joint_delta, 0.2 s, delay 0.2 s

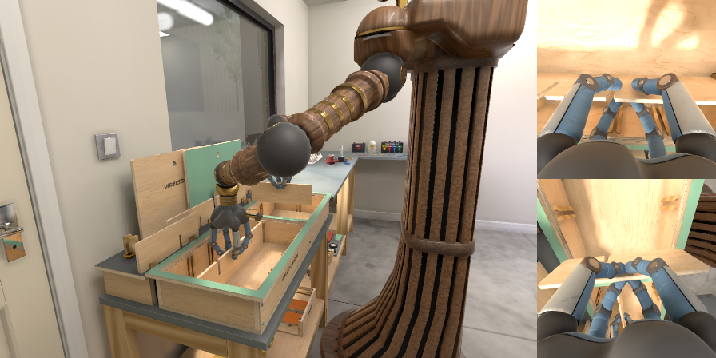R joints 39 75 -100 123 76 -89 -46, 503 -71 126, -6 1 -100, -65 76 5, 8, tips 0 -14 175, 12 -4 175, -1 13 175, -12 3 175. L joints 71 71 -114 112 63 -74 4, 550 340 -16, 2 -4 -100, -71 70 -4, 33, tips 0 26 178, 25 1 178, -1 -26 178, -26 -1 178. Torso joints 400. Base. Camera 70 1174 452, 36 -91 -22, -93 -36 -3

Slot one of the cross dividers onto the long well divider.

R473496507486503495512492t493525481i463524467m515458459r536477468 L503510512513512489503501t500501500i502500501m500499500r499500500 B500500500
